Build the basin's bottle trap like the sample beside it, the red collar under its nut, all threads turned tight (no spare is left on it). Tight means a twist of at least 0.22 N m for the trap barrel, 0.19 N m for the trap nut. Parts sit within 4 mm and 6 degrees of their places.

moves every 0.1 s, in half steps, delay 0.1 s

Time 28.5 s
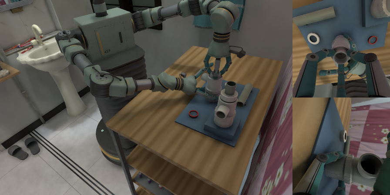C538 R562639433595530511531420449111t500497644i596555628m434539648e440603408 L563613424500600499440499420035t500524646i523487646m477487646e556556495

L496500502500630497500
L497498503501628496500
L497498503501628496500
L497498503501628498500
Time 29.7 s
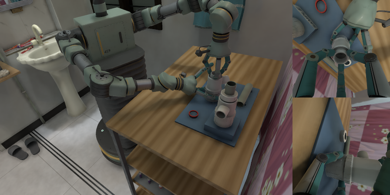C538 R562639433595530511531420449111t500497644i596555628m434539648e440603408 L563613425500600499427501568035t500524646i523487646m477486646e555553496

L497498503500496500500t499483493i477513488m526512487
L496498502500494500500t500494498i492505497m509504497
L496498502500492500500t500501500i500499500m499500500
L497500500500488500500t500502500i501499500m498499500
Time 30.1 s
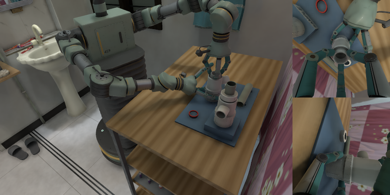C538 R562639433595530511531420448111t500497644i596555628m434539648e440603408 L563613425500600499425501566037t500525646i524486646m477485646e555553496

L497500500500464500500t500503500i502499500m497499500e501514493
L497498500500436500500t500504500i502498500m497499500
L497496500500406500500t500508500i505496500m494498500
L497496500500386500500m493498500
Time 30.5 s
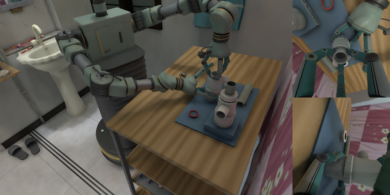C538 R562639433595530511531420448110t500498644i596555628m434539648e440603408 L563613424500600499407501536046t500530647i528484646m473484646e555554496

L497496500499376502500t500504500i502499500m497499500
L497496500499372502500
L499496502499372502500
L497496500499372502500
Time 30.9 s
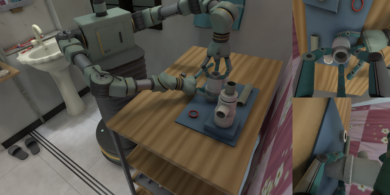C538 R562639433595530511531420448110t500498644i596555628m434539648e440603408 L563613424500600499409500458053t500534647i530483646m470483646e555556495

L496496502499372502500
L497496503502372501500
L497496503502374501500
L497496500500374500500
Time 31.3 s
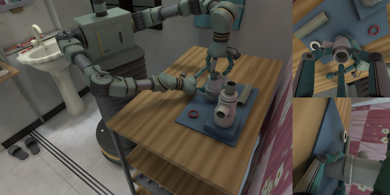C538 R562639433595530511531420448110t500498644i596555628m434539648e440603408 L563613424500600499469499405053t500534647i530483646m470483646e556557495

L497496500499374502500
L496496502499372502500
L497496503499372502500e504524493
L496496502500372500500
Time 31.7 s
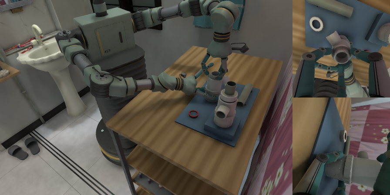C538 R562639433595530511531420448110t500498644i596555628m434539648e440603408 L563612424500600498538499408053t500534647i530483646m470483646e557559496

L497496503502372501500
L497496503500372503500
L496496502499372502500
L496496502500374500500
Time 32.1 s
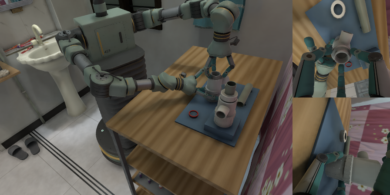C538 R562639433595530511531420448110t500498644i596555628m434539648e440603408 L563612425500600498597500474053t500534647i530483646m470483646e558562496

L496496502500374500500
L496498502500372503500
L497498500500372503500
L497496500500374503500
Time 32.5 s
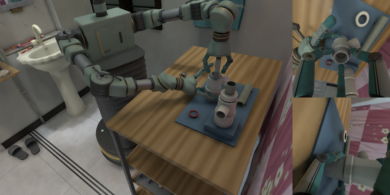C538 R562639433595530511531420448110t500498644i596555628m433539648e440603408 L563612425500600498590501544053t500534647i530483646m470483646e558565495

L496496502500386500500
L496496502500406500500
L496496502500440500500
hold
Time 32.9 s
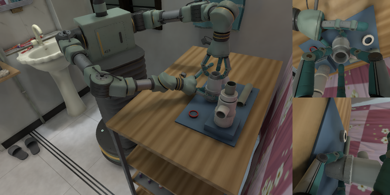C538 R562639433595530511531420448110t500498644i596555628m433539648e440603408 L563612425500600499539501592053t500534647i530483646m470483646e558567495

hold
hold
L497498503500504500500t500496500i497502500m503502500
L499498502500506500500t500495500i496502500m504502500
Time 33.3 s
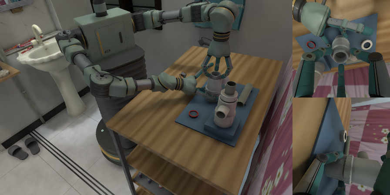C538 R562639433595530511531420448110t500498644i596555628m433539648e440603408 L563612425500600499537501593051t500534647i529483646m470483646e558567495

L499496502500508500500t500495500i496502500m504502500
L497496500500508500500t500495500i496502500m504502500
L494496500500508500500t500495500i496502500m504502500
L496498502500512500500t500495500i496502500m504502500
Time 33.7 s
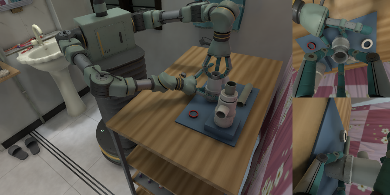C538 R562639433595530511531420448110t500498644i596555628m433539648e440603408 L563612425500600499541501591041t500527647i525485646m475485646e558567494

L496496502498536499500t500495500i501500500m499500500
L497498503500564497500t500496498i494504498m506503498
L497498500500594497500t500487494i483511492m519510492
L497498500501612498500t500480489i472517484m531515483
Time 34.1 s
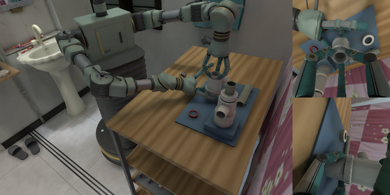C538 R562639433595530510531420448110t500498644i596555628m433539648e440603408 L563612425500600499570501571037t500524646i523486646m474487646e558565495

L497496500501624498500t500478489i471517482m533516481
L496496502501626498500
L496496502498626499500
L496496502498626499500i471516483
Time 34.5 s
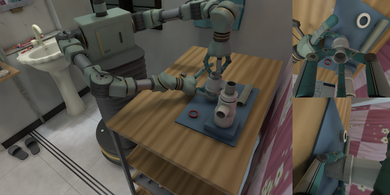C538 R562639433595530510531420448110t500498644i596555628m434539648e440603408 L563612424500600499599500510035t500523645i523487646m476487646e557562495

L497496503500628497500m532515482
L496496502500628497500
L496496502501626498500
L496496502501626498500
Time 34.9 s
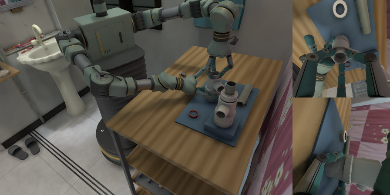C538 R562639433595530510531420449110t500497644i596555628m434540648e440603408 L563612424500600498576499435035t500523645i523487646m476487646e557559496

L499498502500626497500
L496498502500628497500
L497498503500628497500i470515483m532514482
L497498503501628498500
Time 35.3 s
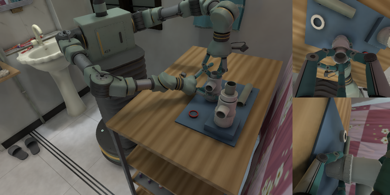C538 R562639433595530510531420449111t500497644i596555628m435540648e440603408 L563612424500600498505498400035t500523645i523487646m476487646e556557496

L499498502501626498500
L497498500500626497500
L496498502500626497500
L497496503500626497500
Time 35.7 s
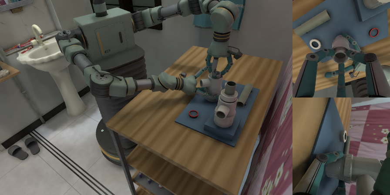C538 R562639433595530511531420449111t500497644i596555628m434540648e440603408 L563612424500600499432499427035t500523645i523487646m476487646e556555496

L497496503501626498500
L499498502501626498500
L497498500501614498500i469514482m532514481
L497498500498596499500
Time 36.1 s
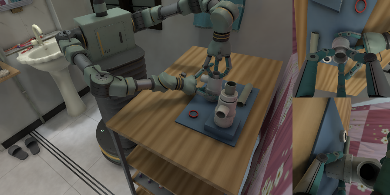C538 R562639433595530511531420449110t500497644i596555628m434539648e440603408 L563612425500600499400500507035t500522645i523487646m476487646e555554496

L497496500498560499500
L497496503
hold
hold
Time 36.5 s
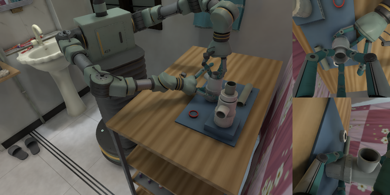C538 R562639433595530511531420449110t500498644i596555628m434539648e440603408 L563612425500600498405501532035t500522645i523486646m476487646e555553496

hold
L497496500500498500500t500489496i483508493m518507493
L497496500500494500500t500501500i499500500m501500500
L497496500500492500500t500501500i501499500m499499500
L496498502500488500500t500502500i502499500m498499500
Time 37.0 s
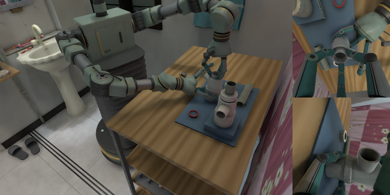C538 R562639433595530511531420449110t500498644i596555628m434539648e440603408 L563612424500600498405500530039t500524646i525486646m474486647e555553496

L497498503500464500500t500503500i502498500m497499500e501514493
L497498503500434500500t500507500i504497500m495497500
L499498502500404500500t500509500i505497500m497498500
L497496500500386500500t500508500i503498500
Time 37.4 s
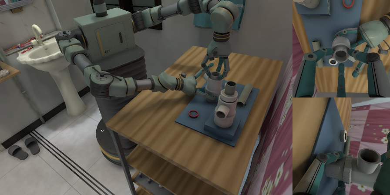C538 R562639433595530511531420448110t500498644i596555628m434539648e440603408 L563612425500600498400500494050t500532646i529483647m470483647e555555496

L496498502500374503500t500503500i501500500
L496496502500372503500
L496496502499372502500
L496496502500372500500
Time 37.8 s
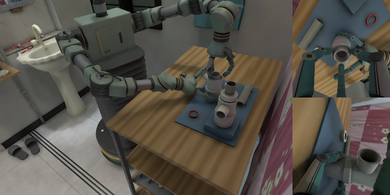C538 R562639433595530511531420448110t500498644i596555628m434539648e440603408 L563612425500600499435499424053t500535646i530483647m470483647e556556496

L496498502500370500500t500499501
L496498502500370503500
L497498500499372502500
L497496500499372502500
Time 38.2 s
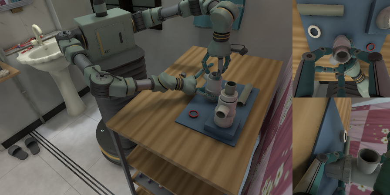C538 R562639433595530511531420448110t500498644i596555628m433539648e440603408 L563612425500600498512499401052t500534647i530483647m470483647e556558496

L497496500500372500500
L496498502500372503500
L496498502500372503500
L496498502500370503500e502524491
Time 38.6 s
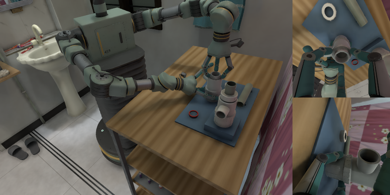C538 R562639433595530511531420448110t500498644i596555628m433539648e440603408 L563612424500600498580499441052t500534647i530483647m470483647e557560496

L497496503500370500500
L497498503500372500500
L497496500500372500500
L496498502500372503500
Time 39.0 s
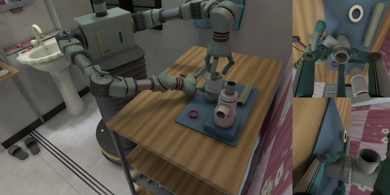C538 R562639433595530511531420448110t500498644i596555628m433539648e440603408 L563612425500600499598500519052t500534647i530483647m470483647e558563495

L497496500500372503500
L496498502500374503500
L497498500500384500500
L496498502500404500500
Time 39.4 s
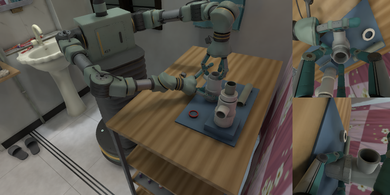C538 R562639433595530511531420448110t500498644i596555628m433539648e440603408 L563612424500600499549501587052t500534647i530483647m470483647e558566495

L496496502500440500500
L496496502500472500500
hold
hold
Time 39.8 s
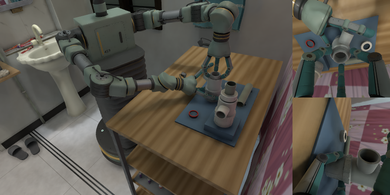C538 R562639433595530511531420448110t500498644i596555628m433539648e440603408 L563612424500600499531501595052t500534647i530483647m470483647e558567495

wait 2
L499498502500504500500t500495500i496502500m504502500
L499498502500506500500t500494500
L496498502500506500500t500494500i496502500m504502500
L496496502500508500500t500494500i496502500m504502500
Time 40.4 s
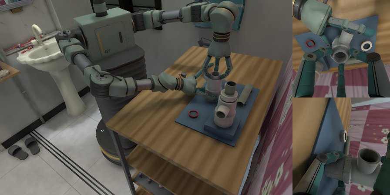C538 R562639433595530511531420448110t500498644i596555628m433539648e440603408 L563613425500600499533501594044t500529647i527485647m473485647e558567495

L496496502500508500500t500494500i496502500m504502500
L497496500500512500500t500494500i496502500m501500500
L497498500498536499500t500495498i494504498m507504498
L497498500498566499500t500486493i482511491m519511491
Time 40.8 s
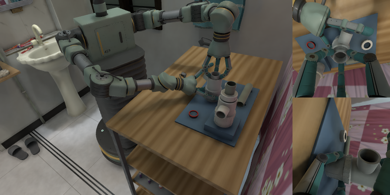C538 R562639433595530511531420448110t500498644i596555628m433538647e440603408 L563612424500600499543501590039t500524647i524485647m474486647e558566495

L497498503500596497500t500479489i474517485m529516484
L496496502501614498500t500483492i479513489m524512488
L496496502501622498500
L496496502501626498500
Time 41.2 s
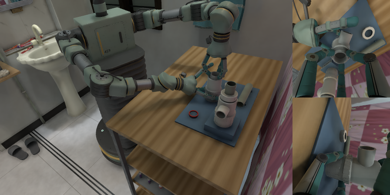C538 R562639433595530510531420448110t500498644i596555628m434539648e440603408 L563613424500600499590500544036t500523646i523486646m476487646e558564495

L496496502500628497500
L496496502500628497500
L496496502500628497500
L497496503501626498500
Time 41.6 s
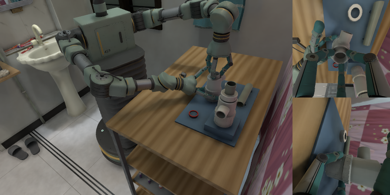C538 R562639433595530510531420449110t500498644i596555628m434540648e440603408 L563613425501600499594499465036t500523646i523486646m476487646e557561496

L497498500501628498500
L497498500501628498500
L496498502500628497500t500483492i478514488m525512488
L497496503498626499500t500481491i475515486m528513486
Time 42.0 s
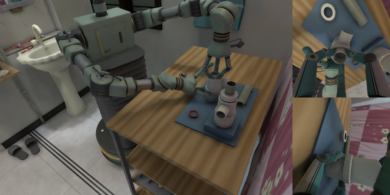C538 R562639433595530510531420449111t500497644i596555628m434540648e440603408 L563613424500600499548499412036t500523646i524486646m476487646e556558496

L497496503501626498500t500479490i473516485m529514484
L497498503501628498500t500477488i470517482m531516482
L496498502500628497500e497500492
L497498500500628497500
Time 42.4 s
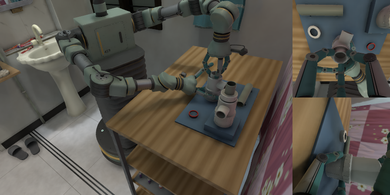C538 R562639433595530511531420449111t500497644i596555628m435540648e440603408 L563613424500600499470499405035t500523646i524487646m477486646e556556496

L497498503500628497500t500480490i473515484m528514484
L497496503501628498500t500485493i478512489m522511489
L497496503501628498500
L497498500500624497500
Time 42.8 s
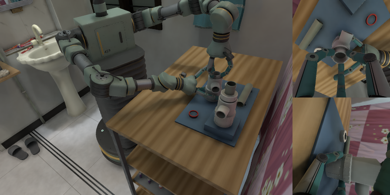C538 R562639433595530511531420449111t500497644i596555628m434540648e440603408 L563613425500600499410500457036t500523646i524487646m477486646e556555496

L497498500500612497500
L499496502501594498500
L499496502500560500500
L497496500500528500500
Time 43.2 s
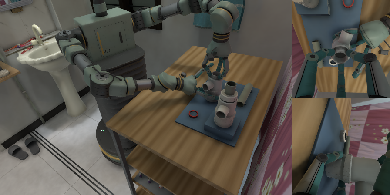C538 R562639433595530511531420449110t500498644i596555628m434539648e440603408 L563613425500600499403500523036t500523646i524487646m476486646e555554496

hold
hold
Lt500482492i475513487m526512487
Lt500485493i479510490m521510490
L497496503500498500500t500495498i493504497m507504497
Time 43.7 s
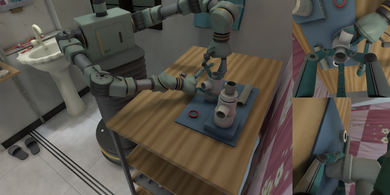C538 R562639433595530511531420449110t500498644i596555628m434539648e440603408 L563613424500600499404500529036t500523646i524487646m476486646e555554496

L497496503500496500500t500501500i501500500m499500500
L497496503500494500500t500502500i502499500m498499500
L496498502500488500500t500503500i502498500m497499500
L497498500500464500500t500504500i503498500m497498500
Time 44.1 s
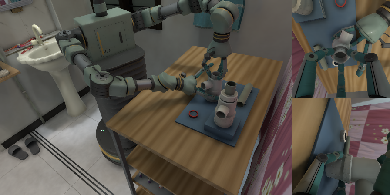C538 R562639433595530511531420449110t500498644i596555628m434539648e440603408 L563613425500600499403500523043t500527646i527485646m474485646e555554496

L497498500500436500500t500508500i504497500m496498500
L497496500500406500500i503498500
L496496502500388500500i501499500
L496498502499378502500
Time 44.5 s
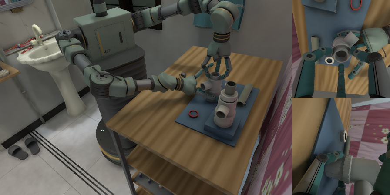C538 R562639433595530511531420448110t500498644i596555628m434539648e440603408 L563613424500600499404500473052t500534646i530483646m471483646e555555496

L496498502499374502500
L497498503499374502500
L496496502499374502500
L496496502502374501500
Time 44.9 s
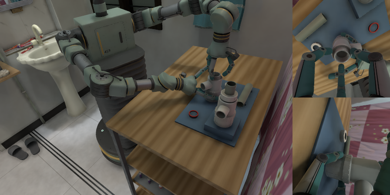C538 R562639433595530511531420448110t500498644i596555628m433539648e440603408 L563613425500600498461498408052t500534646i530483646m470483646e556556496

L496496502500374503500e501518487
L496498502500376503500
L499498502500376500500
L497496500500374500500
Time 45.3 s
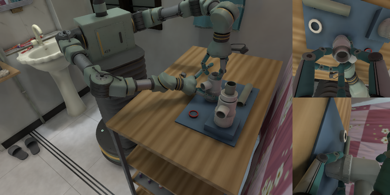C538 R562639433595530511531420448110t500498644i596555628m434539648e440603408 L563613425500600499530499404052t500534646i530483646m470483646e557559496

L497496500500374500500
L496498502499374502500
L496498502499374502500
L496498502500374503500
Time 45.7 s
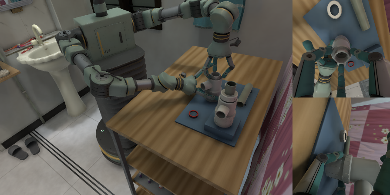C538 R562639433595530511531420448110t500498644i596555628m433539648e440603408 L563613424500600498589499455052t500534646i530483646m470483646e557561496

L496496502502374501500
L497496500502374501500
L497496500500374500500
L497498500499376502500e501526493
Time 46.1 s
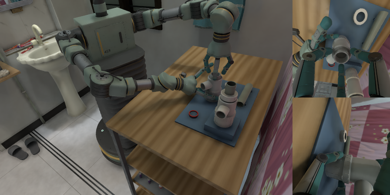C538 R562639433595530511531420448110t500498644i596555628m433539648e440603408 L563613424500600499590500543052t500534646i530483646m470483646e557563495

L497498503499376502500
L497498503499374502500
L496496502500376503500
L496496502500388503500
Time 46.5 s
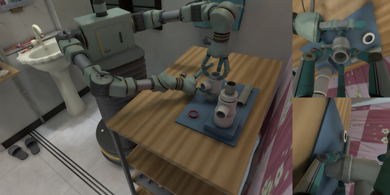C538 R562639433595530511531420448110t500498644i596555628m433539648e440603408 L563613425500600498533502594052t500534646i530483646m470483646e558567495

L496498502502406501500
L497498500500442500500
hold
L496496502500494500500
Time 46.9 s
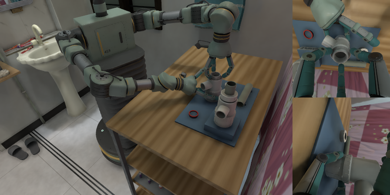C538 R562639433595530511531420448110t500498644i596555628m433539648e440603408 L563613424500600499500501600052t500534646i530483646m470483646e558568494

hold
hold
L497496500498502499500t500496500i496502500m503502500
L497498500498506499500t500495500m504502500
L499498502500508500500i496502500m504502500
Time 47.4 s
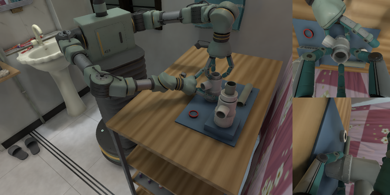C538 R562639433595530511531420448110t500498644i596555628m433539648e440603408 L563613424500600498501502600047t500531646i527484646m472484646e558568494

L497498503500508500500t500495500i496502500m504502500
L496496502500508500500t500495500i496502500m504502500
L496496502500512500500i501500500m504502500
L497496500501536498500t500495500m500499500
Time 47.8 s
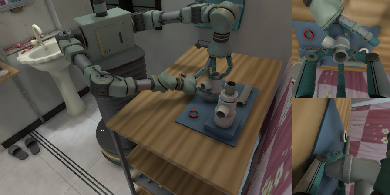C538 R562639433595530511531420448110t500498644i596555628m434539648e440603408 L563613425500600498505502600040t500526647i525485647m475486647e558568495

L497496500500564497500t500492497i488507495m511506495
L496496502500594497500t500486493i477513489m520511490
L496498502500612500500t500485493i476514488m523512488
L497496503501622498500m524510489
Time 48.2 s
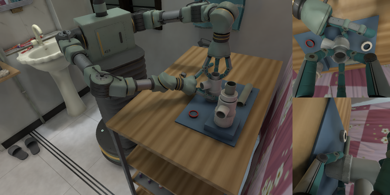C538 R562639433595530511531420448110t500498644i596555628m433539648e440603408 L563613425500600499556501583036t500523645i523486646m476488646e558566495

L497496500500626497500t500486494i478513489
L496496502500628497500
L496496502500626497500m524509490
L496496502501626498500
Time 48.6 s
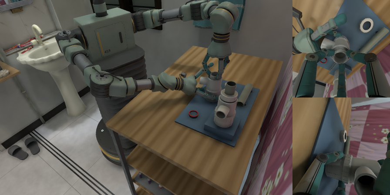C538 R562639433595530510531420448110t500498644i596555628m434539648e440603408 L563613424500600499596500527036t500523646i523486646m476488646e558563495

L496496502501626498500
L496496502501626498500m524508489
L499496502498626499500
L499498502500628497500
